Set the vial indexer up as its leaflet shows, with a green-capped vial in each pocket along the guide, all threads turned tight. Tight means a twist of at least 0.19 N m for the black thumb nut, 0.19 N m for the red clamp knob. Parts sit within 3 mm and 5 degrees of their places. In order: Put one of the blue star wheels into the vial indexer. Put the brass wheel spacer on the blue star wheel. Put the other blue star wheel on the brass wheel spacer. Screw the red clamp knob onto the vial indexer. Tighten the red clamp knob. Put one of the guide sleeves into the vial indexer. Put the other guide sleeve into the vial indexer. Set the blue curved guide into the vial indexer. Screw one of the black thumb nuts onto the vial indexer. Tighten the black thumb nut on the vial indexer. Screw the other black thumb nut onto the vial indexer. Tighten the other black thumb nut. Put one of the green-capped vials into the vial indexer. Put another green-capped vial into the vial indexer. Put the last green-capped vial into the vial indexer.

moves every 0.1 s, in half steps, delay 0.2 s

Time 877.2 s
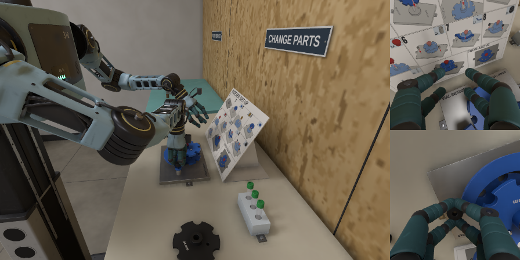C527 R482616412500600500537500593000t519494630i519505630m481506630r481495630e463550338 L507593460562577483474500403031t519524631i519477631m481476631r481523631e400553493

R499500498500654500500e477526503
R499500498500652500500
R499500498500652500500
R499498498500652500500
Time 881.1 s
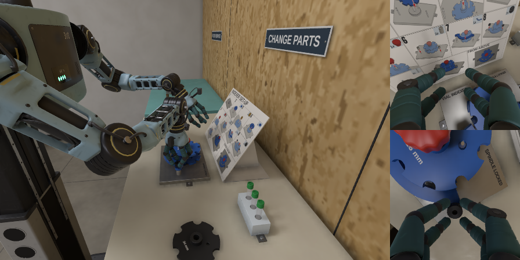C527 R482614412500600500597500478013t518485631i519515631m481515631r481485631e457556339 L507593460562577483474500403031t519524631i519477631m481476631r481523631e400553493

R498498496500346500500
R498498496501346502500
R498498496501348502500
R499498498501348502500
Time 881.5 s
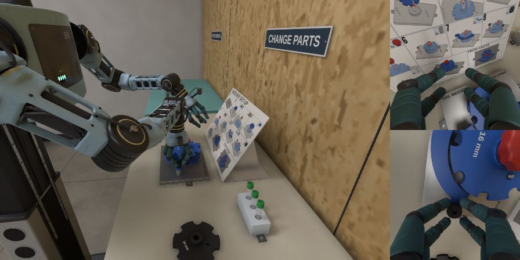C527 R482614412501600500588499547013t518485631i519515631m481515631r481485631e460553338 L507593460562577483474500403031t519524631i519477631m481476631r481523631e400553493

R499500498500348500500e525468500
R499500498500348500500
R498498496500346500500
R498498496500346500500
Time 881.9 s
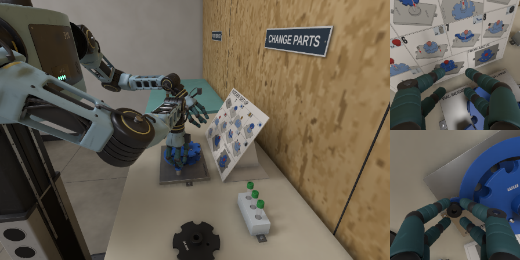C527 R482614412500600500518500598013t518485631i519515631m481515631r481485631e465547338 L507593460562577483474500403031t519524631i519477631m481476631r481523631e400553493

R498498496500346500500
R498498496500348500500
R499498498500348500500
R499498498500348500500e515472510
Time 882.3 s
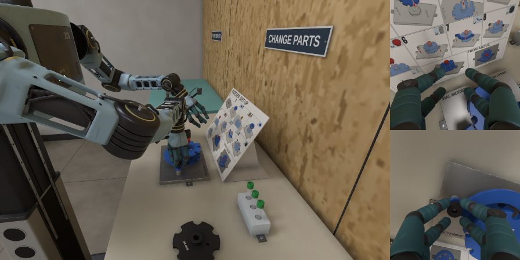C527 R482614412500600500449500586013t518485631i519515631m481515631r481485631e467544338 L507593460562577483474500403031t519524631i519477631m481476631r481523631e400553493

R499500498500346500500
R499498498500346500500
R496500497500346500500
R498500496500348500500
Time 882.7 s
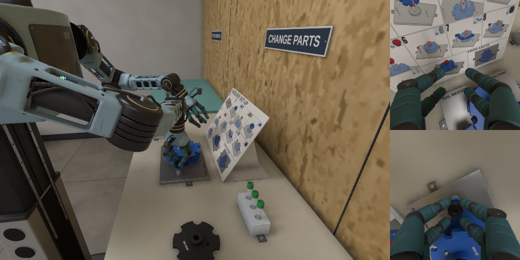C527 R482614412500600500401500513013t518485631i519515631m481515631r481485631e469540339 L507593460562577483474500403031t519524631i519477631m481476631r481523631e399553493

R498504496502348499500
R499506498502352499500e507482510
R499508498502368499500
R497506499500392500500t500505500i500495500m500494500r500506500
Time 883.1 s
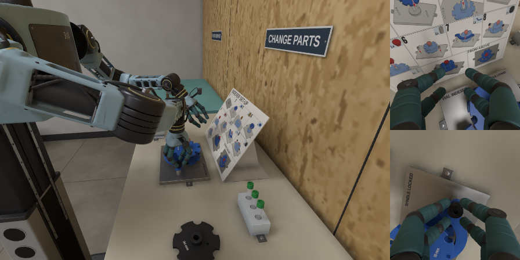C527 R482615412500600500422500437013t518485631i519515631m481515631r481485631e471537339 L507593460562577483474500403031t519524631i519477631m481476631r481523631e399553493

R498504496500428500500
Rm500494500r500506500
Rt500505500i500495500m500494499r500506499
Rt500505500i500495500m500494499r500506499
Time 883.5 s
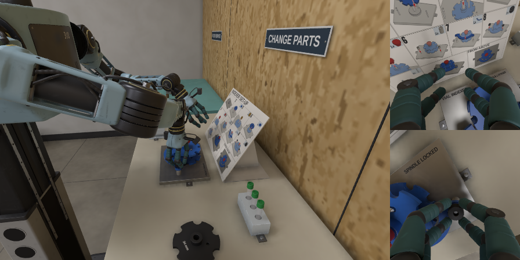C527 R482616412500600500464500407008t518488631i519513631m481512632r481488632e471536340 L507593460562577483474500403031t519524631i519477631m481476631r481523631e399553493

R499500498t500505500i500495500m500499499r500501499
R499500498500504500500t501500500i500495500
R499500498500528500500t500504498i500494497m500492497r500507497
R499500498500560500500t500508495i500488493m500485493r500514493
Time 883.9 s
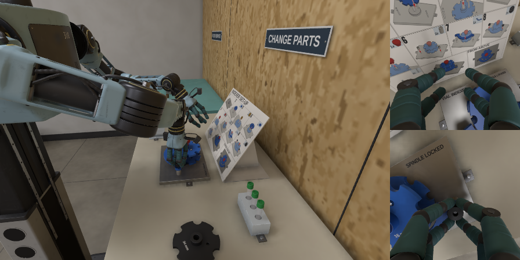C527 R482616412500600500471500404000t519493631i519508631m481509632r481492631e471535340 L507593460562577483474500403031t519524631i519477631m481476631r481523631e399553493

R499500498500596500500i500488493m500484493r500515493
R499498498500622500500t500508496i500488494e495512498
R498498496500640500500t500509496i500487493m500485493r500514493
R498498496500648500500t500510496i500485492m500484492r500516492
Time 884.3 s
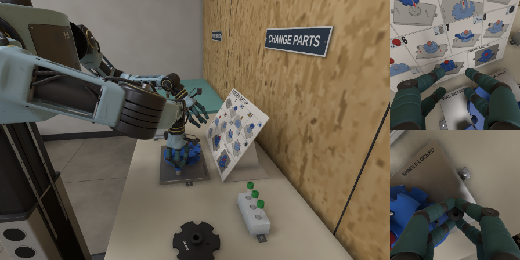C527 R482616412500600500449500414000t519495630i519506630m481506630r481495630e471537340 L507593460562577483474500403031t519524631i519477631m481476631r481523631e400553493

R497498499500652500500t500511495i500483491m500482491r500517491
R497498499500652500500
R497498499500654500500e490518498
R497498499500654500500
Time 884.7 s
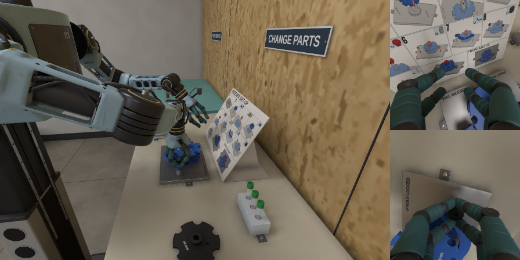C527 R482616412500600500402500482000t519495630i519506630m481506630r481495630e469540339 L507593460562577483474500403031t519524631i519477631m481476631r481523631e399553493

R497498499500654500500
R498498501500652500500
R498498501500652500500
R500498500500652500500
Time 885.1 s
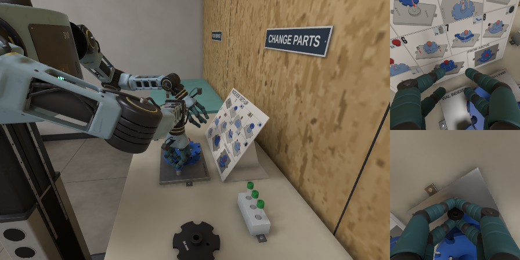C527 R482616412500600500414500550000t519495630i519506630m481506630r481495630e468542338 L507593460562577483474500403031t519524631i519477631m481476631r481523631e399553493

R500498500500654500500
R499500498500654500500e484522499
R499500498500654500500
R499500498500654500500
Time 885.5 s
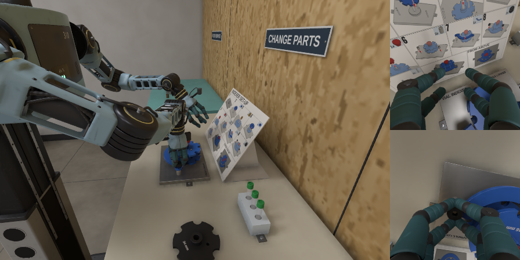C527 R482616412500600500486500599000t519497629i519503629m481506630r481495630e464548338 L507593460562577483474500403031t519524631i519477631m481476631r481523631e399553493

R499498498500654500500
R499498498500654500500
R498500496500654500500
R498500496500652500500m500482490
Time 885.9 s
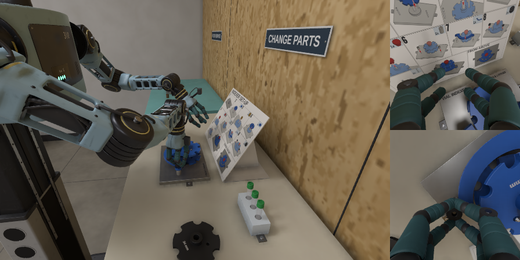C527 R482616412500600500554500584000t519496630i519503629m481506630r481495630e462550338 L507593460562577483474500403031t519524631i519477631m481476631r481523631e400553493

R498500496500652500500e473524505
R497500499499652498500
R497500499499654498500
R497500499499654498500
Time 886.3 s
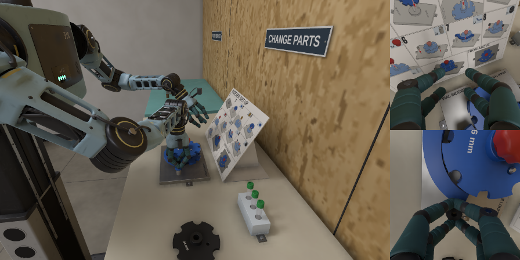C527 R482616412499600500598501519000t519496630i519503629m481506630r481495630e458555339 L507593460562577483474500403031t519524631i519477631m481476631r481523631e400553493

R497498499500654500500m500485492e468524512
R497500499500652500500
R498500501500652500500
R500500500499648498500
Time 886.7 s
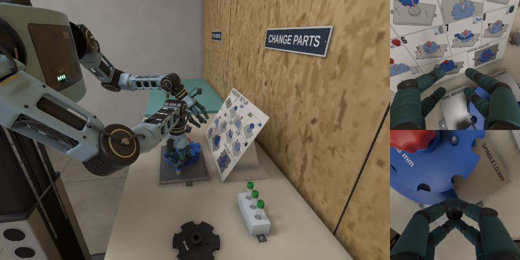C527 R482616412500600500581500442000t519495630i519503629m481503629r481497629e453559341 L507593460562577483474500403031t519524631i519477631m481476631r481523631e400552493

R500500500499632498500m500484491r500515492
R500498500499608498500e474512516
R500500500499572498500
hold
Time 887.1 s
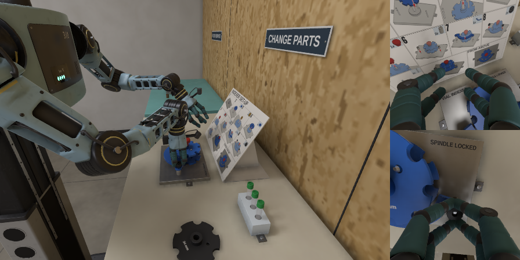C527 R482616412500600500509500400000t519496630i519503629m481504630r481498629e446563344 L506593460562577483474500403031t519524631i519477631m481476631r481523631e400553493

hold
Rt499510495
hold
R499498498500500500500
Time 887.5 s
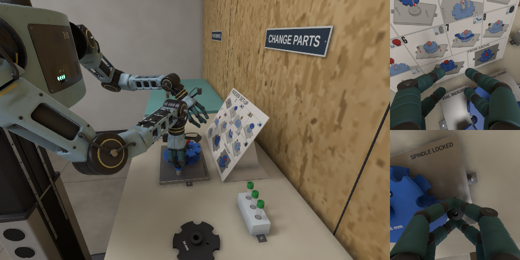C527 R482616412500600500485500401000t519496630i519503629m481505630r481498629e445563344 L507593460562577483474500403031t519524631i519477631m481476631r481523631e400553492

hold
hold
hold
Rt500505497i500492496m500489494r500508495
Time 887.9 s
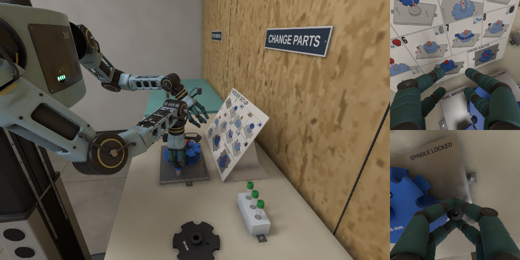C527 R482616412500600500485500401000t519496630i519503629m481505630r481498629e445563344 L507593460562577483474500403031t519524631i519477631m481476631r481523631e400553493

Rt500496500i500503500m500501499r500496500
Rt500490501i500511502m500509501r500488502
Rt499489502i500513502m500511501r500486502
Rt499490502i500514503m500511502r500486503
R499500498t500496501r500491501
Rt500499500i500502500m500502500r500497500
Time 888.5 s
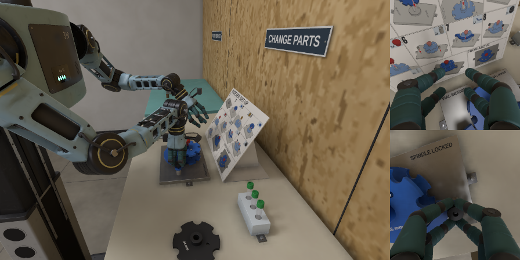C527 R482616412500600500485500401004t519488630i519509630m481510631r481491630e445563344 L507593460562577483474500403031t519524631i519477631m481476631r481523631e400553493

R498500496500494500500i500499500r500501500
R498496496500472500500m500499500
R498494496500440500500
R499490498502406499500
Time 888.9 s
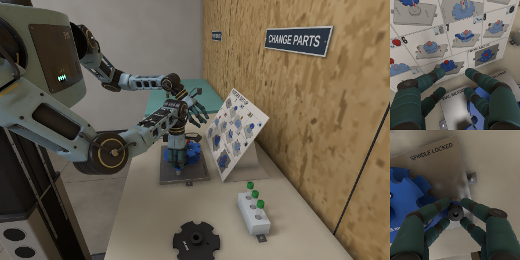C527 R482617412500600500487500401015t519485631i519516631m481516631r481484631e445563344 L507593460562577483474500403031t519524631i519477631m481476631r481523631e400553493

R499488498502378499500e536480483
R499490498502360499500e543476482
R498494496500352500500e544472484
R496496497501348502500
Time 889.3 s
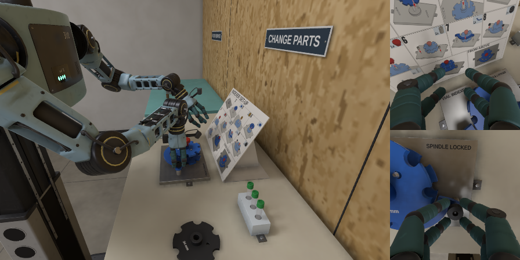C527 R482615412501600500525500403014t519485631i519515631m481515631r481485631e448562343 L507593460562577483474500403031t519524631i519477631m481476631r481523631e400553493

R498498496501348502500
R499498498501348502500
R498498496500348500500
R499498498500348500500
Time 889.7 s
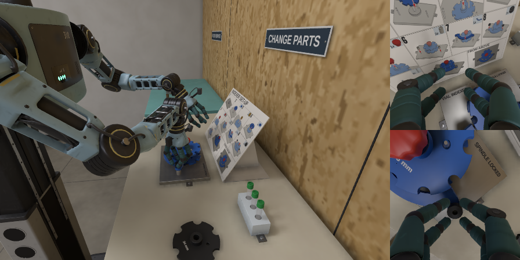C527 R482615412500600500591500459014t519485631i519515631m481515631r481485631e455557339 L507593460562577483474500403031t519524631i519477631m481476631r481523631e400553493

R498498496500348500500e533468494
R499498498500348500500
R498498496501348502500
R499498498501348502500
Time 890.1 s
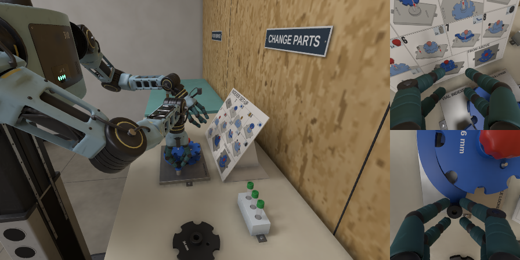C527 R482615412501600500596499528014t519485631i519515631m481515631r481485631e459554339 L507593460562577483474500403031t519524631i519477631m481476631r481523631e400553493

R498498496501346502500
R499498498500346500500
R498498496500346500500e523468501
R499498498500348500500
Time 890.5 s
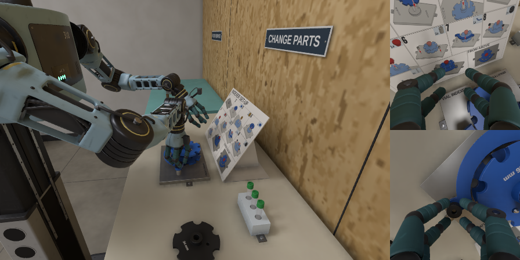C527 R482615412500600500546500589014t519485631i519515631m481515631r481485631e463550338 L507593460562577483474500403031t519524631i519477631m481476631r481523631e400553493

R499498498500348500500
R499498498500348500500
R498500496500346500500
R498498496500346500500
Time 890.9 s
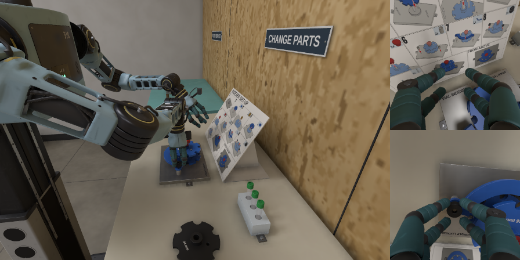C527 R482615412500600500468500595014t519485631i519515631m481515631r481485631e466545338 L507593460562577483474500403031t519524631i519477631m481476631r481523631e400553493

R498498496500346500500
R499498498500348500500e514472506
R499498498500348500500
R499500498500348500500
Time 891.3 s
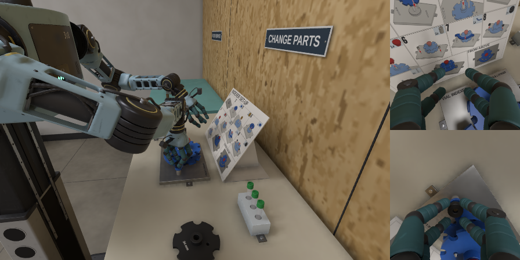C527 R482615412500600500405500532014t519485631i519515631m481515631r481485631e469541338 L507593460562577483474500403031t519524631i519477631m481476631r481523631e399553493

R498500496500348500500
R496504497502348499500
R497506499502352499500
R496508497500368500500
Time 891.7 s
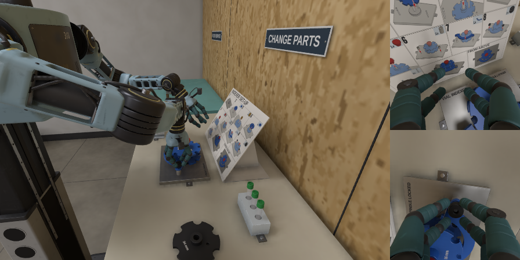C527 R482615412500600500407500463014t519485631i519515631m481515631r481485631e470538339 L507593460562577483474500403031t519524631i519477631m481476631r481523631e399553493

R499508498500392500500t500505500i500495500m500494500r500506500e503486510
R500504496500428500500
Rt500505500i500495500m500494500r500506500
R498500496t500505500i500495500m500494500r500506500
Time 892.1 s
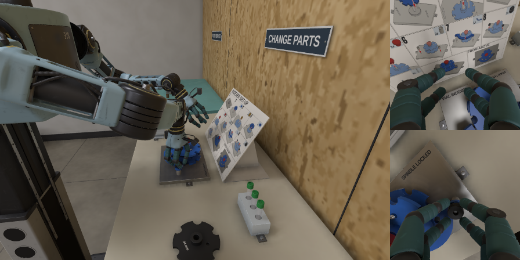C527 R482616412500600500460500408010t519487631i519513631m481513632r481487631e471536340 L507593460562577483474500403031t519524631i519477631m481476631r481523631e399553493

Rt500505500i500495500m500496500r500506500
Rt500505500i500495500m500499499r500501499
R499500498500504500500t500502499i500497499m500495498r500505498
R499500498500528500500t500505497i500492496m500489495r500510495
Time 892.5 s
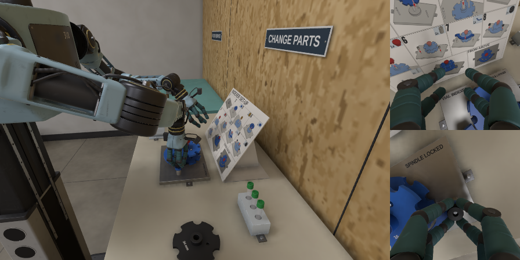C527 R482616412500600500470500405001t519492631i519509631m481509632r481492632e471535340 L507593460562577483474500403031t519524631i519477631m481476631r481523631e399553493

R499500498500558500500t500508496i500487493m500484493r500515493
R499498498500594500500t500507496
R499498498500622500500t500508497i500488494m500485493r500513494
R499498498500640500500t500509496i500486493m500483492r500514493
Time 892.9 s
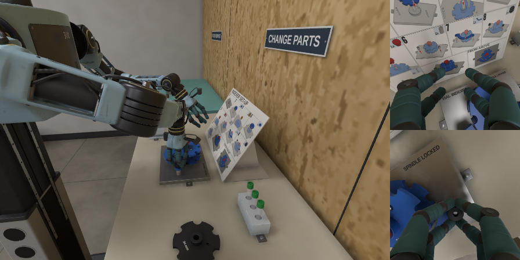C527 R482617412500600500460500408000t519494630i519506631m481507631r481495631e471536340 L507593460562577483474500403031t519524631i519477631m481476631r481523631e400553493

R499498498500648500500i500485492m500482491r500516492
R499498498500652500500t500511494i500483490m500480489r500518490e492516497
R499498498500652500500
R499498498500654500500
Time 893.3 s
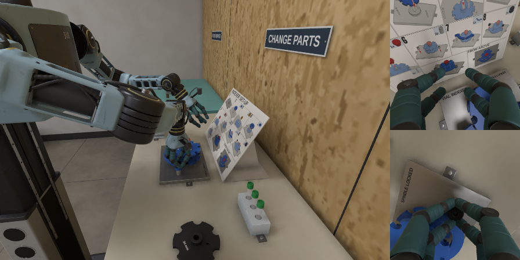C527 R482617412500600500412500453000t519494630i519506630m481507631r481496630e470539339 L507593460562577483474500403031t519524631i519477631m481476631r481523631e400553493

R499498498500654500500i500483491m500480489
R497498499500654500500
R497498499498654501500
R497500499498652501500e488520502
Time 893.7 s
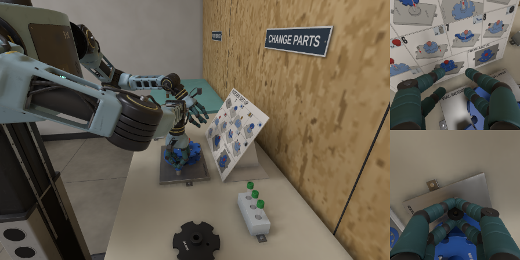C527 R482617412500600501409500541000t519495630i519506630m481507631r481496630e468543338 L507593460562577483474500403031t519524631i519477631m481476631r481523631e400552493

R499500498500652500500
R500498500500652500500
R499498498500654500500
R500498500500654500500
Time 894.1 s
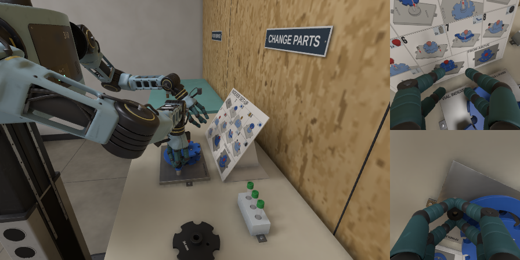C527 R482617412500600500457500590000t519495630i519505630m481507631r481496630e466545338 L507593460562577483474500403031t519524631i519477631m481476631r481523631e399553493

R499500498500654500500
R500498500500654500500
R499498498500654500500e479524504
R499500498500652500500
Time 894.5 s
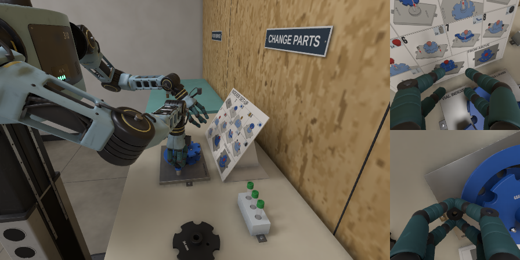C527 R482617412500600500536500593000t519494630i519505630m481506631r481496630e463550338 L507593460562577483474500403031t519524631i519477631m481476631r481523631e400553493

R499500498500652500500
R499500498500652500500
R499500498500654500500
R499500498499654498500
